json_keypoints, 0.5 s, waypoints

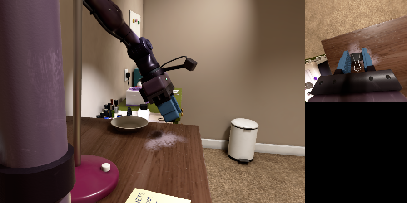R 486 -249 74, -5 -49 -87, -100 10 0, 31. Camera -114 -268 260, 96 11 -25, 13 -99 3
{"arm": {"points": [491.9, -189.6, 178.7, 512.0, -251.2, 74.5, 460.8, -246.3, 74.4]}}

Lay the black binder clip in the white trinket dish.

{"arm": {"points": [511.4, -109.0, 181.2, 547.8, -161.0, 77.0, 505.8, -172.2, 77.0]}}
